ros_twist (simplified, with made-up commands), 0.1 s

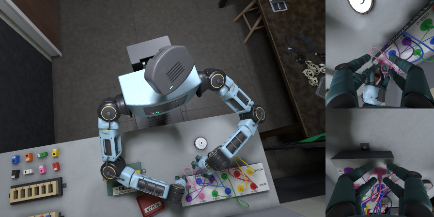R 501 -13 71, 3 27 -96, -99 13 0, 29, tips 18 -23 131, 19 22 131, -19 15 131, -19 -15 131. L 438 90 167, 13 -22 -97, 85 53 0, 38, tips 19 27 131, 19 -27 131, -19 -27 131, -19 27 131. Base. Camera 331 -84 1209, -23 8 -97, 30 95 0

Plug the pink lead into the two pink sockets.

right_twist: {linear: {x: -0.002, y: -0.008, z: 0.014}, angular: {x: 0.00, y: 0.00, z: 0.00}}
right_gripper: {position: 0.041}
right_thumb: {thumb_x: 0.000, thumb_y: 0.000, thumb_z: 0.000}
right_index: {index_x: 0.000, index_y: 0.000, index_z: 0.000}
right_middle: {middle_x: 0.000, middle_y: -0.008, middle_z: 0.013}
right_ring: {ring_x: 0.000, ring_y: 0.000, ring_z: 0.000}
left_twist: {linear: {x: -0.089, y: 0.113, z: 0.112}, angular: {x: -0.13, y: -0.05, z: -0.68}}
left_gripper: {position: 0.041}
left_thumb: {thumb_x: 0.000, thumb_y: 0.000, thumb_z: 0.000}
left_index: {index_x: 0.000, index_y: 0.000, index_z: 0.000}
left_middle: {middle_x: 0.000, middle_y: 0.000, middle_z: 0.000}
left_ring: {ring_x: 0.000, ring_y: 0.000, ring_z: 0.000}
cmd_vel: {linear: {x: 0.000, y: 0.000}, angular: {z: 0.00}}
